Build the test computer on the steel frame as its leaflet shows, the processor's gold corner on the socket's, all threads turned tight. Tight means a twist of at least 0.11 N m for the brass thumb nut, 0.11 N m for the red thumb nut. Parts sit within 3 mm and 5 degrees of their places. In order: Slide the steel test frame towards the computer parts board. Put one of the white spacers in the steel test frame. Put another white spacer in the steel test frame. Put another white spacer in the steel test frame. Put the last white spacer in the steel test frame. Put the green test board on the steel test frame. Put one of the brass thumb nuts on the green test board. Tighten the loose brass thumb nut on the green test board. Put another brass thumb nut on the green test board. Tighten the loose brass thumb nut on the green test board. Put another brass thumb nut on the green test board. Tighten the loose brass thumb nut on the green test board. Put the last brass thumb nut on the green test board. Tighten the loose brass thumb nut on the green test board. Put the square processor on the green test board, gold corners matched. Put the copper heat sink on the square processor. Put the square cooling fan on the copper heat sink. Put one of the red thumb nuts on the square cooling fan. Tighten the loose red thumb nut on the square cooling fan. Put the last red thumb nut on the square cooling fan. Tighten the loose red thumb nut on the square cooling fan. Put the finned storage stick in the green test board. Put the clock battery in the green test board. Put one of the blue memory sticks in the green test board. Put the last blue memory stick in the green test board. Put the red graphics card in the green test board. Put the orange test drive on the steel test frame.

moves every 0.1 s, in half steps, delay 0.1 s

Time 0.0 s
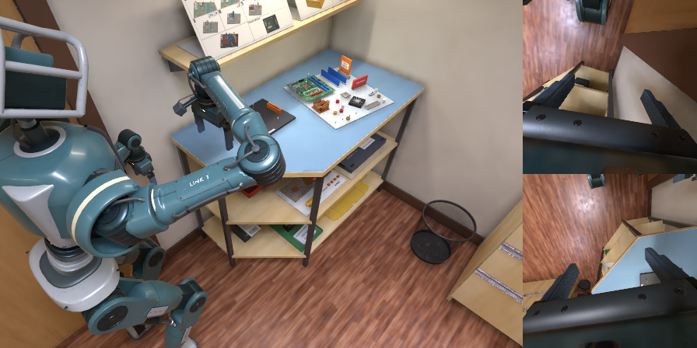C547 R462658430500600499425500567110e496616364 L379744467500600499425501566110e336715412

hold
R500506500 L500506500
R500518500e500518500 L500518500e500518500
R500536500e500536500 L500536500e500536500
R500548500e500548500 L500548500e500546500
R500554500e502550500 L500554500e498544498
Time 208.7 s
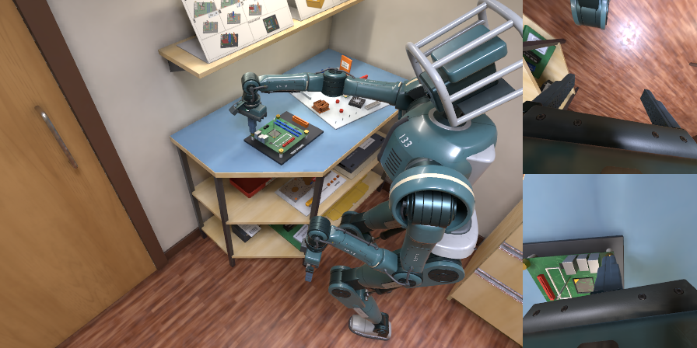C547 R486713504501600500408501538000e561661509 L538762384501600500469501405110e605733364

R500500500500376500500
R500500500500376500500
R500500502500384500500
R500506500498426500500
R500510498498478500500
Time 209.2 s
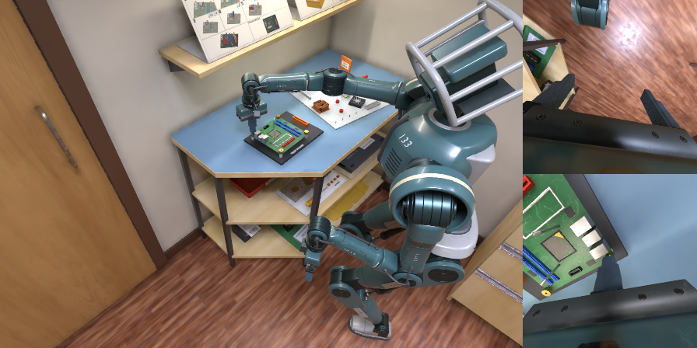C547 R486713504501600500421501439000e561660509 L538762384501600500469501405110e605733364

R500510500500544500500
R500506500500594500500
R500506500500620500500
R500506500500628500500
R500506500500628498500
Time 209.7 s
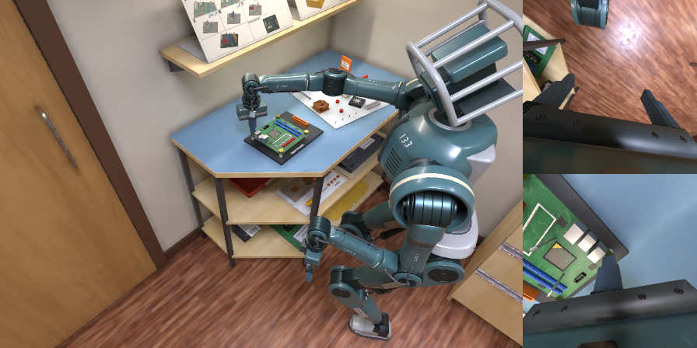C547 R486714504500600500400500493000e561661510 L538762384501600500469501405110e605733364

R500506500500626498500e497510494
R500506500500628498500
R500506500500628500500
R500506500500628500500
R500506500500628500500
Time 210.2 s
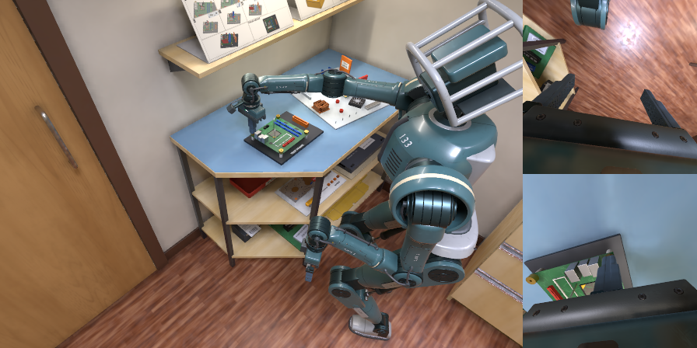C547 R486714504501600500440501580000e561662509 L538762384501600500469501405110e605733364

R500506500500628498500
R500506500500628498500
R500506500500626500500
R500506500500628500500
R500506500500628498500
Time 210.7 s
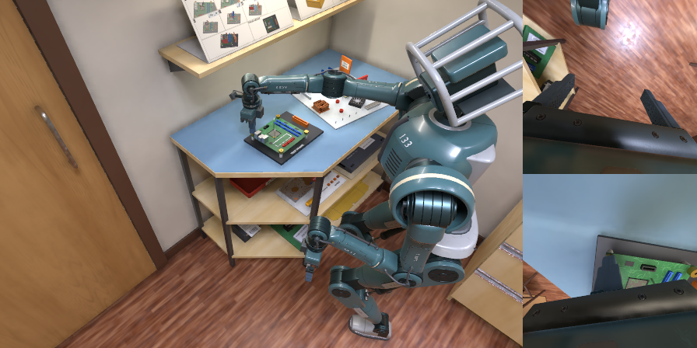C547 R486714504500600500546500589000e561662509 L538762384501600500469501405110e605733364

R500506500500628498500
R500506500500626500500
R502506500500628500500e502514502
R502506500500628498500
R502506500500626498500
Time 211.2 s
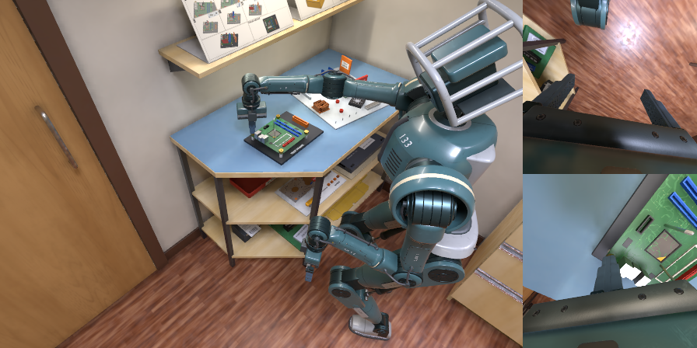C547 R486714504500600500599500487000e561664508 L538762384501600500469501405110e605733364

R502506500500628498500
R502506500500618500500
R500506500500578500500
hold
R500506500498508498500
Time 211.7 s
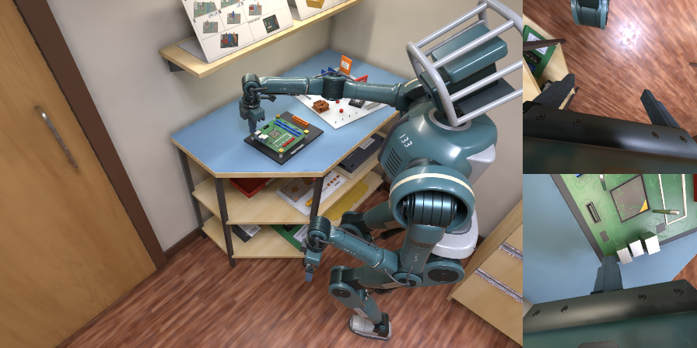C547 R486714504500600500554500416000e561665508 L538762384501600500469501405110e605733364

hold
hold
R500500500
R500496500500494500500
R500496500500452500500
